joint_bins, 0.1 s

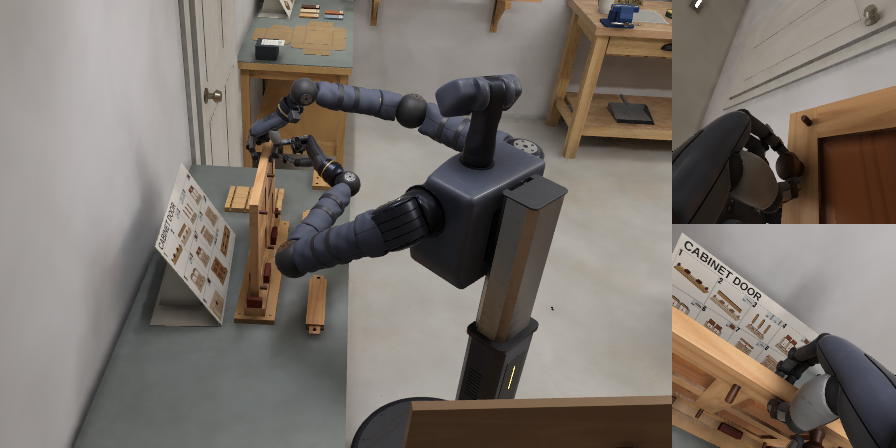R joints 97 -9 -78 53 79 -67 17, 606 193 360, 0 1 -100, 68 73 0, 18, tips 15 29 124, 24 62 125, 6 61 125, -10 43 56, -22 41 51. L joints 50 20 -67 104 -53 -81 10, 631 112 346, 68 73 5, -64 62 -46, 15, tips 15 -26 124, 15 -68 125, 7 -45 63, -10 -43 56, -22 -42 51. Torso joints 720. Base. Camera -714 1173 1268, 59 -57 -56, -67 -74 5

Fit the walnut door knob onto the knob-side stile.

128 128 128 128 128 128 128 8 128 128 128 128 128 128 128 128 128 128 128 128 128 128 128 131 129 130 132 145 125 108 1 129 129 129 128 128 128 128 128 128 128 128 128 128 128 128 128 128 128 128
